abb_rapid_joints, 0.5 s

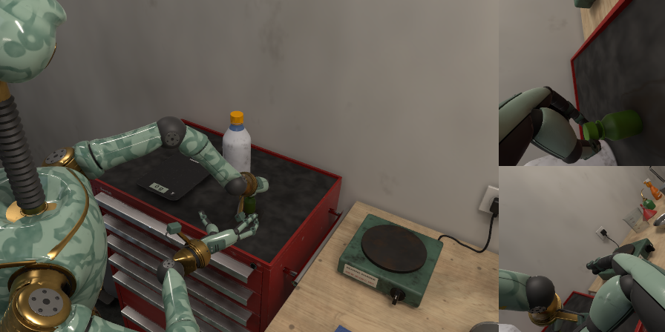R joints 57 14 86 107 -35 59 3, 413 134 178, 30 96 0, 96 -30 -1, 81, tips 13 -23 96, 17 101 99, 3 102 98. L joints 110 7 5 74 79 46 -102, 513 334 73, -15 66 -73, -97 -24 -2, 11, tips 12 -22 104, 13 -53 106, 5 -37 55. Torso joints 835. Camera 287 -627 867, 18 79 -58, 98 -21 2
T_ROB_R: MoveAbsJ [57.2,13.8,85.5,106.6,-35.5,58.9,2.8], vmax, fine, tool0;
T_ROB_R: g_MoveTo 80.6;
T_ROB_R: Set_thumb [12.6,-22.7,96.2];
T_ROB_R: Set_index [17.4,100.5,98.7];
T_ROB_R: Set_middle [3.4,101.6,98.0];
T_ROB_L: MoveAbsJ [109.6,6.7,5.5,73.6,79.2,46.0,-102.3], vmax, fine, tool0;
T_ROB_L: g_MoveTo 11.1;
T_ROB_L: Set_thumb [12.5,-21.7,104.2];
T_ROB_L: Set_index [13.0,-53.4,105.5];
T_ROB_L: Set_middle [5.5,-37.4,54.5];
Set_torso [835.3];

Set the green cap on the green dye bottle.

T_ROB_R: MoveAbsJ [57.3,13.7,85.6,106.2,-35.4,58.6,3.0], vmax, fine, tool0;
T_ROB_R: Set_thumb [12.7,-23.2,95.9];
T_ROB_R: Set_index [17.5,102.7,96.2];
T_ROB_R: Set_middle [3.5,101.7,98.3];
T_ROB_L: MoveAbsJ [108.2,6.7,5.6,71.9,79.4,45.9,-102.8], vmax, fine, tool0;
T_ROB_L: g_MoveTo 0.0;
T_ROB_L: Set_thumb [13.6,-29.8,102.1];
T_ROB_L: Set_index [13.9,-45.4,102.5];
T_ROB_L: Set_middle [5.5,-37.4,53.7];
